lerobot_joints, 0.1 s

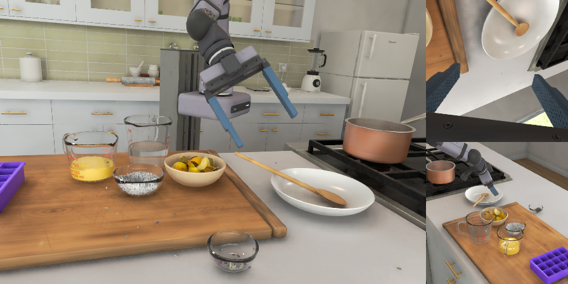R joints 67 33 88 53 46 -43, 426 -470 160, 68 -14 -72, 65 57 51, 117. Torso joints 847. Camera 630 -1089 303, -44 85 -27, 88 48 6
{"j1.pos": 67.4, "j2.pos": 32.6, "j3.pos": 87.7, "j4.pos": 53.4, "j5.pos": 45.7, "j6.pos": -43.3, "grip.pos": 91, "t1.pos": 847.0}

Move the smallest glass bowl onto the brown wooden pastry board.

{"j1.pos": 67.5, "j2.pos": 33.9, "j3.pos": 86.9, "j4.pos": 55.5, "j5.pos": 44.0, "j6.pos": -36.1, "grip.pos": 91, "t1.pos": 847.0}
